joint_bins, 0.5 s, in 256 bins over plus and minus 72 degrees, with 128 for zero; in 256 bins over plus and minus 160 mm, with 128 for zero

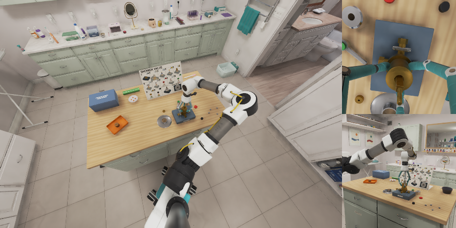R joints 38 129 -60 103 -62 67 38, 251 -617 987, 0 0 -100, -50 87 0, 38, tips 0 -25 199, 22 14 199, -21 15 198. Torso joints 327. Base. Head -59 58. Camera 55 -71 1838, 27 -45 -85, -85 -52 0

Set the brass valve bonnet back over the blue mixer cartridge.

109 137 128 130 146 114 217 34 128 129 128 127 128 128 128 128 128 128 128 128 128 128 128
